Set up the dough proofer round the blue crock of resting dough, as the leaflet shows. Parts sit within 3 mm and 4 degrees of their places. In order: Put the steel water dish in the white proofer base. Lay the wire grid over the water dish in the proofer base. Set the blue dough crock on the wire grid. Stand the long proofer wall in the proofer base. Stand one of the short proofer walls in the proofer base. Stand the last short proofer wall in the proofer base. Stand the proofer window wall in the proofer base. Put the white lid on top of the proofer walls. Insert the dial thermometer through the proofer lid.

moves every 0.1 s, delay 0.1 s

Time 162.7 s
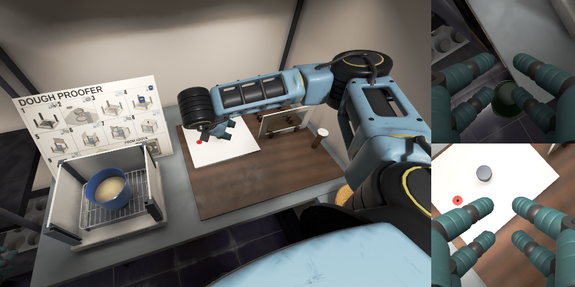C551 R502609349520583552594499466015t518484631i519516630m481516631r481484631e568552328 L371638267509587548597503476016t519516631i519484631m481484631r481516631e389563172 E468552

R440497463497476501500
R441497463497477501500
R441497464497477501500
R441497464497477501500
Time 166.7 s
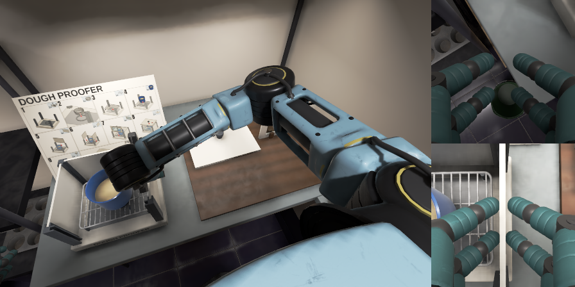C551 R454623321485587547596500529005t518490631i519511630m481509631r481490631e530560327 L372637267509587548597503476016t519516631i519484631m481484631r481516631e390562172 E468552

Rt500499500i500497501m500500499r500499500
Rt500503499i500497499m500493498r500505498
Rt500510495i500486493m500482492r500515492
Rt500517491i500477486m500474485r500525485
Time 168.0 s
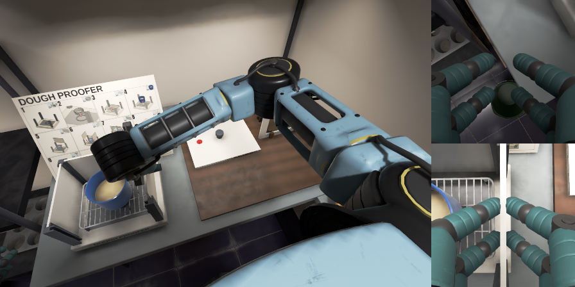C551 R454612320485587547596500529000t518493630i519508630m481508631r481493630e531555327 L372637267509587548597503476016t519516631i519484631m481484631r481516631e390562172 E468552

R501456500
R502454500
R502455499
R502461500
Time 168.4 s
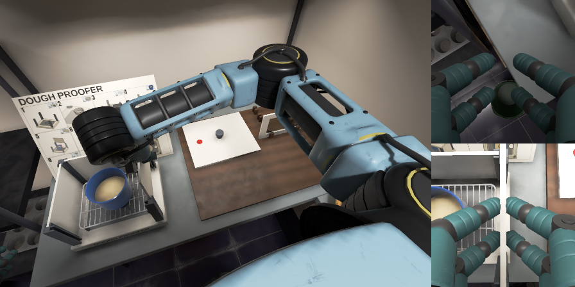C551 R454597320485587547596500529000t518493630i519508630m481508631r481493630e531547328 L372637267509587548597503476016t519516631i519484631m481484631r481516631e390562172 E468552

R502468500
R502480500
hold
hold
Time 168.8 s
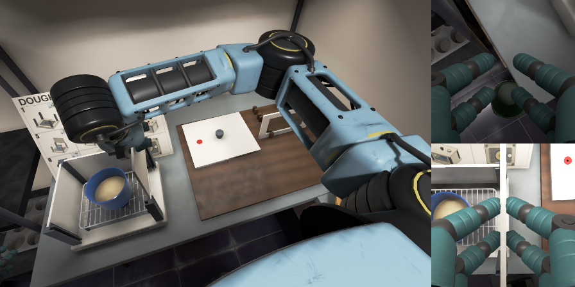C551 R454587321485587547596500529000t518493630i519508630m481507631r481493630e531544328 L372637267509587548597503476016t519516631i519484631m481484631r481516631e390562172 E468552

hold
hold
R501503500500500499500
R501507500
R501510500
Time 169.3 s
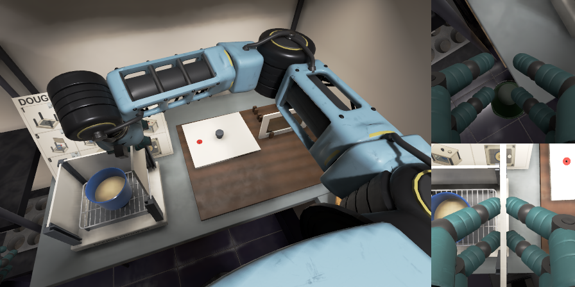C551 R454587321486587547596500529000t518493630i519508630m481507631r481493630e531544328 L372637267509587548597503476016t519516631i519484631m481484631r481516631e390562172 E468552

R501511499
R502512499
R502511499
hold
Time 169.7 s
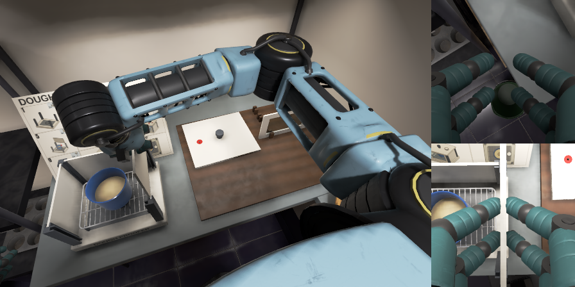C551 R454591321486587547596499529000t518493630i519508630m481507631r481493630e531546328 L372637267509587548597503476016t519516631i519484631m481484631r481516631e390562172 E468552

R502503500
hold
hold
hold
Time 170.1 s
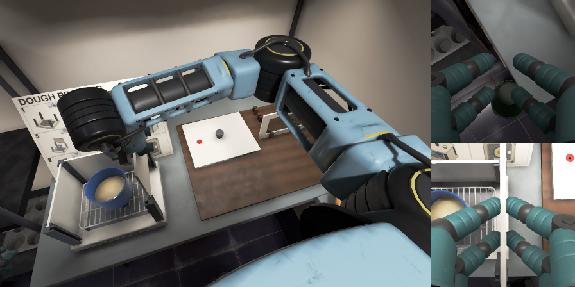C551 R454593321486587547596499529000t518493630i519508630m481507631r481493630e531546328 L372637267509587548597503476016t519516631i519484631m481484631r481516631e390562172 E468552

R502507499
R502515499500499500500
R502523499
R501527500
R502532500t500516492i500475484
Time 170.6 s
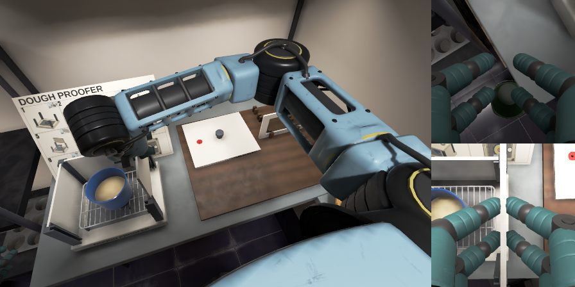C551 R454597321486587547595499530000t518493630i519508630m481507631r481493630e531548328 L372637267509587548597503476016t519516631i519484631m481484631r481516631e390562172 E468552

R502535499
R502535499
R502534499
R502530499
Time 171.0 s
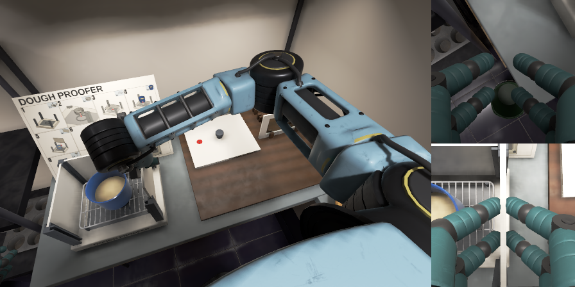C551 R454608321486587547595499530000t518493630i519508630m481507631r481493630e531553328 L372637267509587548597503476016t519516631i519484631m481484631r481516631e390562172 E468552

R502527499
R501522499
R502519499
R502514500
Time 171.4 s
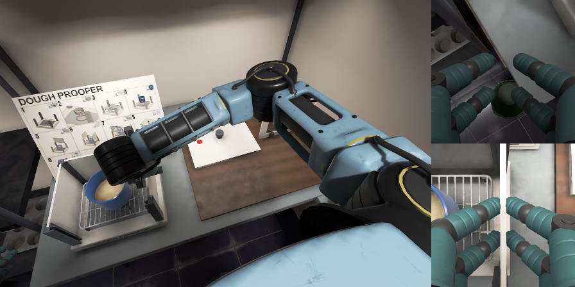C551 R454619321486587547595499530000t518493630i519508630m481507631r481493630e530558327 L372637267509587548597503476016t519516631i519484631m481484631r481516631e390562172 E468552

R502511499
hold
hold
R501500500
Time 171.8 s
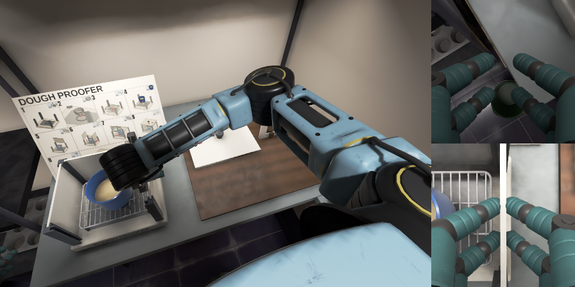C551 R454623321486587547595499530000t518493630i519508630m481507631r481493630e530560326 L372637267509587548597503476016t519516631i519484631m481484631r481516631e390562172 E468552

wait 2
Rt500512494i500480489m500479489r500520489
Rt500504498i500493497m500493497r500507497
Rt500499500i500501500m500501500r500499500
Rt500497500i500503500m500503500r500497500
Rt500495500i500505500m500505500r500495500
Rt500493500i500507500m500507499r500493500
R502500500i500505500
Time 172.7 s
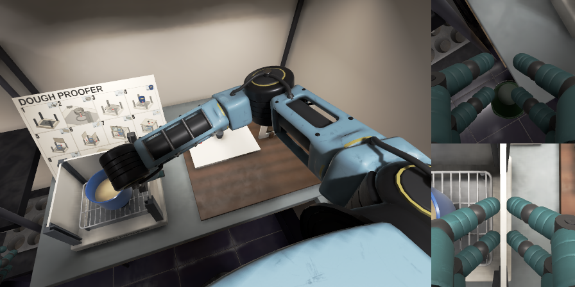C551 R454623321486587547595499530006t518489630i519511630m481511631r481489631e530560327 L372637267509587548597503476016t519516631i519484631m481484631r481516631e390563172 E468552

Rt500497501m500503500r500497500
R502498499
R502488499
R502477500
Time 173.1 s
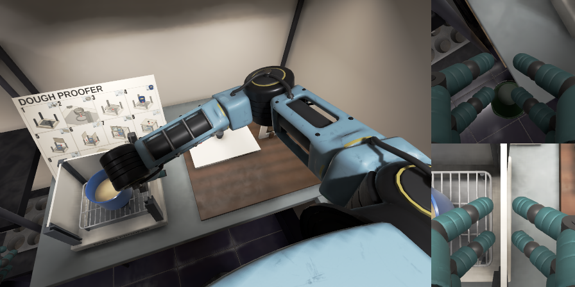C551 R454623321486587547595499530016t518484631i519516630m481516631r481484631e530560327 L372637267509587548597503476016t519516631i519484631m481484631r481516631e390562172 E468552

R504471503500502500500i500500501
R507473509500504500500
R516480521501508500500
R525489533501512500500
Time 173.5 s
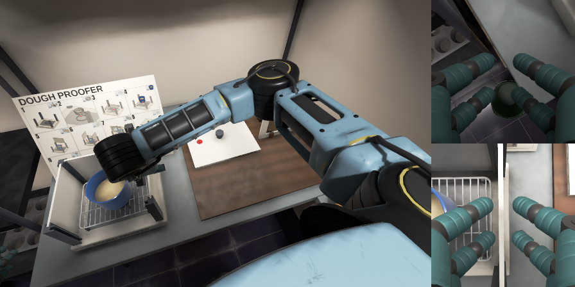C551 R455614323487587547596499528016t518484631i519516631m481516631r481484631e532555328 L372637267509587548597503476016t519516631i519484631m481484631r481516631e390562172 E468552

R534495543502516501500
R540498550502519501500
R545499552503521500500
R547499552503522500500e531495503
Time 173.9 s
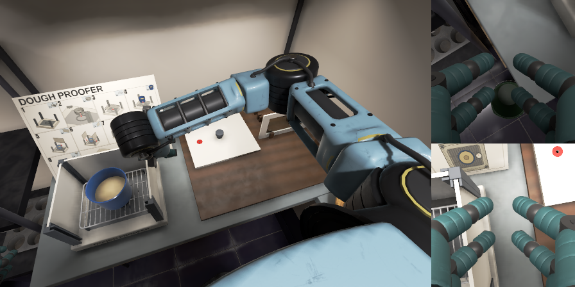C551 R466612337495586550600500509016t518484631i519516631m481516631r481484631e543554330 L372637267509587548597503476016t519516631i519484631m481484631r481516631e390562172 E468552

R549499550503523500500e531494502
R551498548503523500500
R554499546503523499500
R556498544503523499500
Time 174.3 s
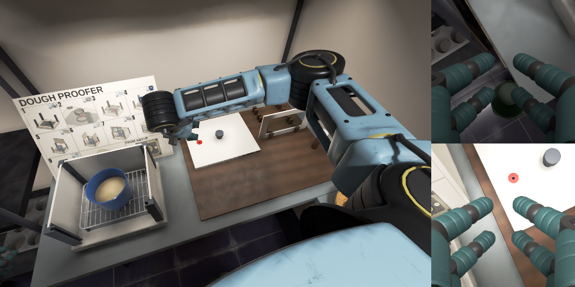C551 R480613352507585552599500486016t518484631i519516631m481516631r481484631e552553331 L372638267509587549597503476016t519516631i519484631m481484631r481516631e390563172 E468552

R558499541503523499500
R560499539503524498500
R561499536503524498500
R562498534503523498500
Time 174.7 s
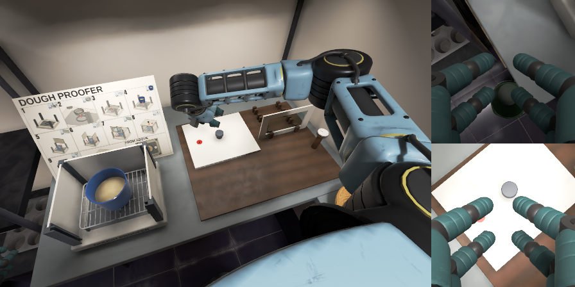C551 R502612368524583550590500457016t518484631i519516631m481516631r481484631e564553329 L372638267509587548597503476016t519516631i519484631m481484631r481516631e389563172 E468552

R563498531503523498500
R565498528503523498500
R566499525503523498500
R567499523503523498500
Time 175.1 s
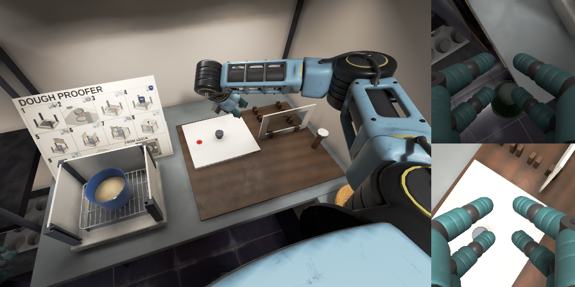C551 R520612378537581545578499437016t518484631i519516631m481516631r481484631e571553327 L372638267509587548597503476016t519516631i519484631m481484631r481516631e389563172 E468552

R568499520502523498500
R569499517502522497500
R569499514502522497500
R569499512502522497500
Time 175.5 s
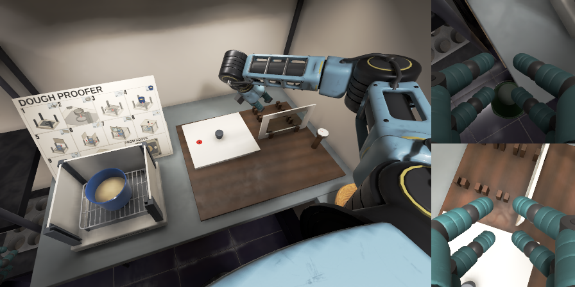C551 R543612385549580535558500419016t518484631i519516631m481516631r481484631e579552324 L372638267509587548597503476016t519516631i519484631m481484631r481516631e389563172 E468552

R565500509502521498500e514497493
R559502507501518498500e511498494
R543510504501513498500e505501497
R526518501e500504500
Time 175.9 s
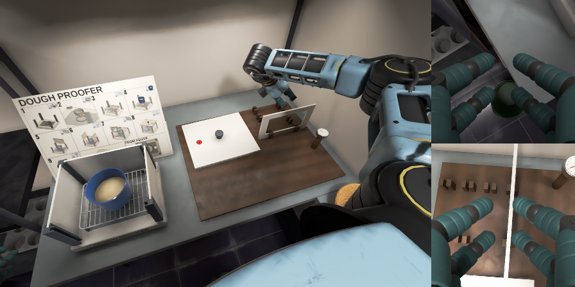C551 R565612389559578523537500407016t518484631i519516631m481516631r481484631e584552322 L371638267509587548597503476016t519516631i519484631m481484631r481516631e389563172 E468552

R511516500
hold
hold
hold
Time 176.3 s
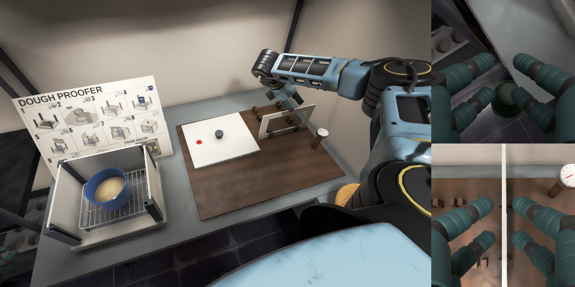C552 R572617389561577520531500405016t518484631i519516631m481516631r481484631e585553321 L371638267509587548597503476016t519516631i519484631m481484631r481516631e389563172 E468552

hold
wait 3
R500500498
hold
hold
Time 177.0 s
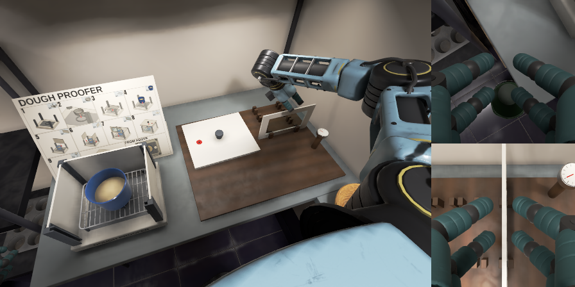C551 R572617389561577520531500405016t518484631i519516631m481516631r481484631e585553321 L371638267509587548597503476016t519516631i519484631m481484631r481516631e389563172 E468552

hold
R489494492500496501500
R476489484500491501500
R461485475499486502500
R452486470499482502500
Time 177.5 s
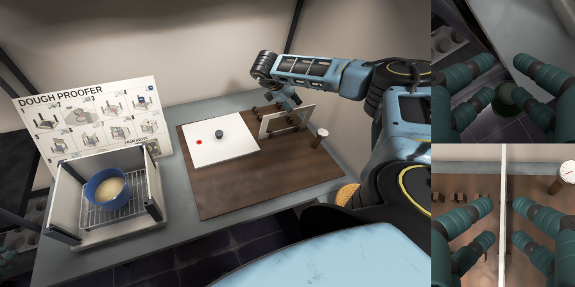C552 R569616387560577522535500406016t518484631i519516631m481516631r481484631e586552320 L371638267509587548597503476016t519516631i519484631m481484631r481516631e389563172 E468552

R445488466499479502500
R442491464498478502500
R440494463498477502500
R440496462497477502500
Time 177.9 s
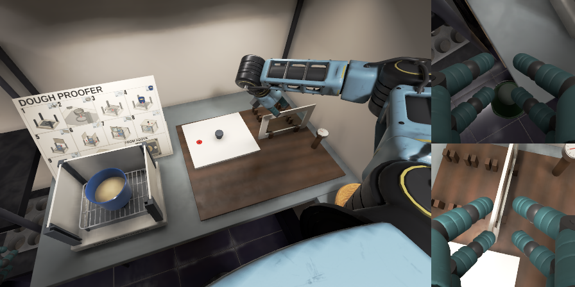C551 R551611377552578534555500416016t518484631i519516631m481516631r481484631e587551320 L371638267509587548597503476016t519516631i519484631m481484631r481516631e389563172 E468552

R440497462497476502500
R440497462497476502500e480499511
R440497462498476502500e473498513
R440497462497477502500
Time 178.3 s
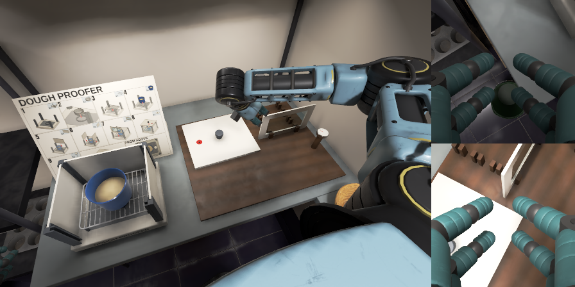C551 R528610364538581546578500437016t518484631i519516631m481516631r481484631e580552324 L371638267509587548597503476016t519516631i519484631m481484631r481516631e389563172 E468552

R439498463497477502500
R440498463497477502500
R440498463497476502500
R440497463497476502500
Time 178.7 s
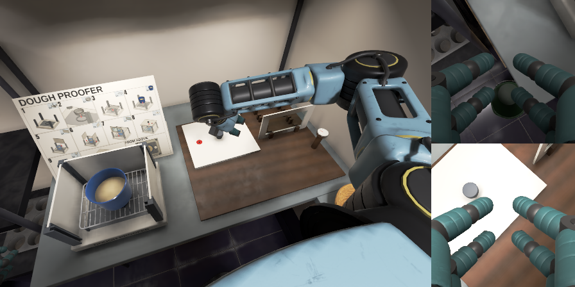C551 R507609352523582552592500460016t518484631i519516631m481516631r481484631e569552328 L372638267509587548597503476016t519516631i519484631m481484631r481516631e389563172 E468552

R440497463497476501500
R440497463497476501500
R441497463497477501500
R441497463497477501500
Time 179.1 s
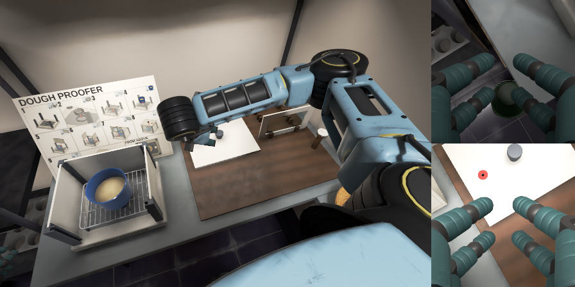C551 R489609341510584553599499483016t518484631i519516631m481516631r481484631e557553330 L372638267509587548597503476016t519516631i519484631m481484631r481516631e389563172 E468552

R441497464497476501500e453498498
R441497464497476501500e452496495
R445498466497478500500
R451500470497480500500
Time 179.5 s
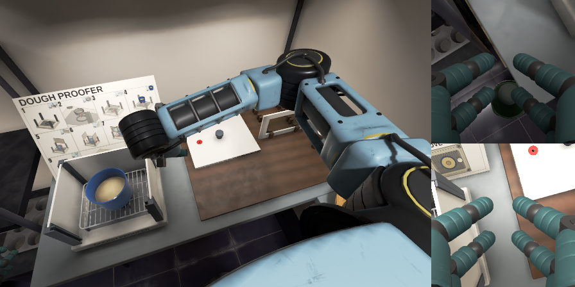C551 R466608328494586551599499513016t518484631i519516631m481516631r481484631e537552329 L372638267509587548597503476016t519516631i519484631m481484631r481516631e390563172 E468552

R465509479498485501500
R480517488499491501500
R492516495
R499509498
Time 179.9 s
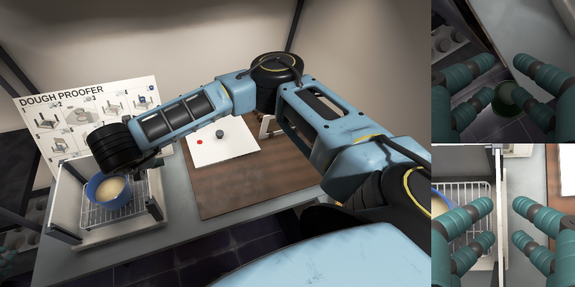C551 R454611321486587547596499529016t518484631i519516631m481516631r481484631e531554328 L372638267509587548597503476016t519516631i519484631m481484631r481516631e390563172 E468552

hold
hold
hold
hold
hold
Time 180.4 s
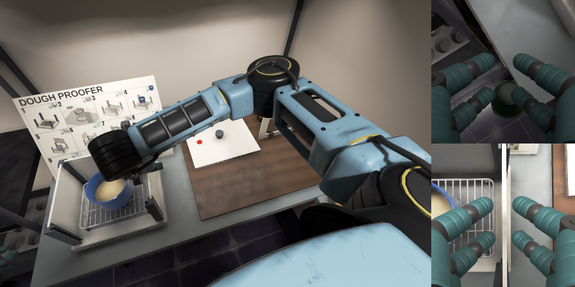C551 R454613320486587547596500530016t518484631i519516631m481516631r481484631e530555327 L372638267509587548597503476016t519516631i519484631m481484631r481516631e390563172 E468552

R502500501
R503500501
hold
hold
hold
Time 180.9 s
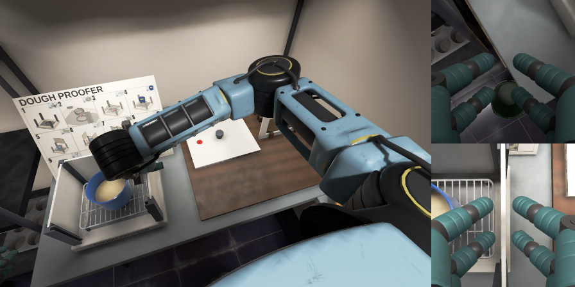C551 R454613321486587547596500530016t518484631i519516631m481516631r481484631e531555327 L372638267509587548597503476016t519516631i519484631m481484631r481516631e390563172 E468552

R501506499
R501512499
R501517499
R502518499
R502517499
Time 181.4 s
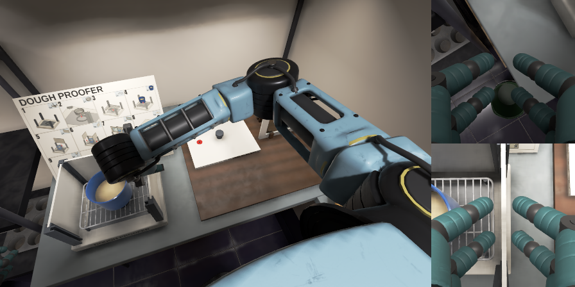C551 R454616321486587547596500529016t518484631i519516631m481516631r481484631e530556327 L372638267509587548597503476016t519516631i519484631m481484631r481516631e390563172 E468552

R502515500
R502512500
R502509499
R502506499
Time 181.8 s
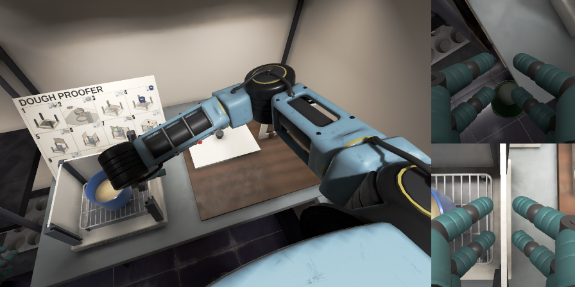C551 R454622321486587547596500530016t518484631i519516631m481516631r481484631e530559327 L372638267509587548597503476016t519516631i519484631m481484631r481516631e390563172 E468552

hold
hold
R501499500
hold
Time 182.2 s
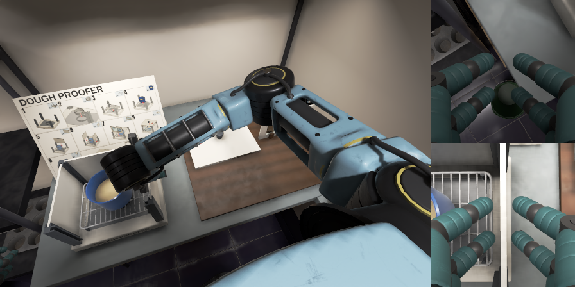C551 R454623321486587547596500530016t518484631i519516631m481516631r481484631e530560327 L372638267509587548597503476016t519516631i519484631m481484631r481516631e390563172 E468552

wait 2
Rt500505500i500494500m500495500r500505500
hold
Rt500505500i500494500m500495500
Rt500505500i500494500m500495500r500505500
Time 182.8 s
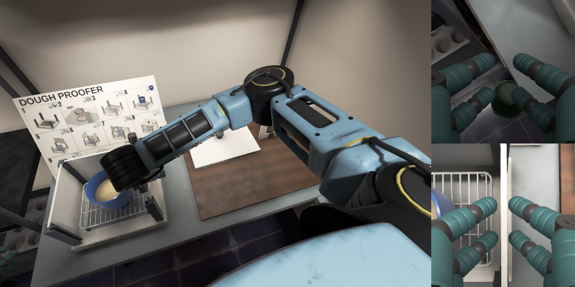C551 R454623321486587547596500530006t518489631i519511631m481512631r481488631e530559327 L372638267509587548597503476016t519516631i519484631m481484631r481516631e390563172 E468552

Rt500505500i500494500m500495500r500505500
Rt500506500i500499499m500495500
Rt500504498i500493497m500495498r500505498
Rt500510494i500482491m500484492r500515492
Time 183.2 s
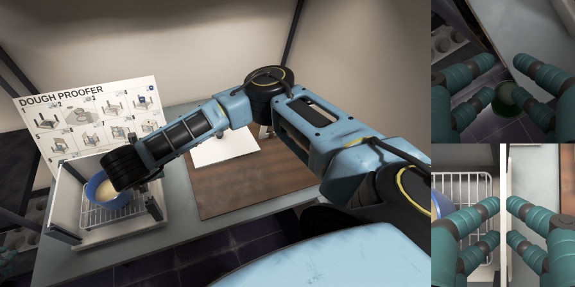C551 R454623321486587547596500530002t518492632i519510632m481509632r481491631e530559327 L372638267509587548597503476016t519516631i519484631m481484631r481516631e390563172 E468552

Rt500516490i500472483m500475484r500524485
Rt500518490i500470482m500473483r500526484
R502498499i500471482
R502489499
R502480499
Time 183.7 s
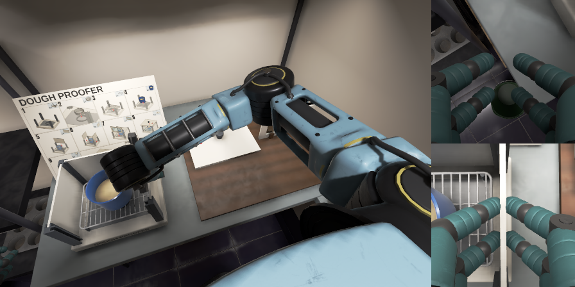C551 R454623321486587547596500530000t518493630i519508631m481508631r481493630e530559327 L372638267509587548597503476016t519516631i519484631m481484631r481516631e390563172 E468552

R501473500
R501470500
R501468499
R502465499
